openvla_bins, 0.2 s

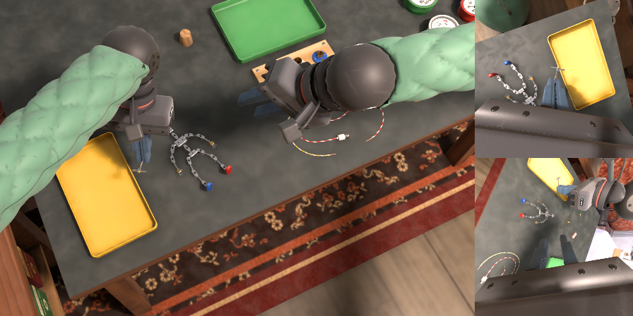R 26 -83 877, -64 10 77, -70 -50 -51, 26. L -164 -7 967, -3 68 73, -99 -10 6, 1. Camera 964, 0 -41 -91

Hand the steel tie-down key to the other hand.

126 128 131 128 128 128 60 142 119 126 112 111 87 0
